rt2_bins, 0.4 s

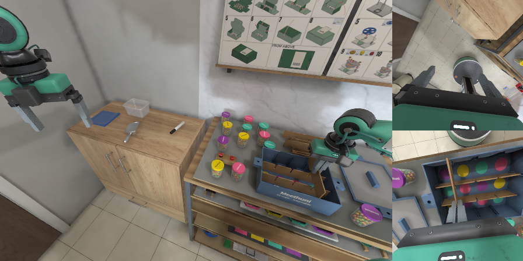R 416 -488 109, 0 0 -100, 46 89 0, 2. L 501 284 333, 0 0 -100, 0 -100 0, 110. Base. Camera 138 -12 574, 76 -10 -64, -14 -99 0

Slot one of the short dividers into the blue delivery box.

0 128 128 101 128 128 127 255 128 128 128 128 128 128 0 128 128 128
